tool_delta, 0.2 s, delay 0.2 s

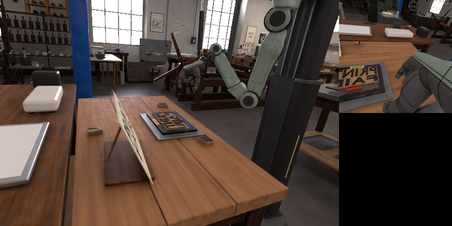R 122 232 1125, -9 91 -40, -98 0 22, 47, tips 19 11 149, 19 101 150, 8 52 89, -13 48 79. Base. Camera 403, 3 34 94, 100 -8 0

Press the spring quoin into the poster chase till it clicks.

R497500496501500497500t500500500i500500500m500500500r500500500 B500500500
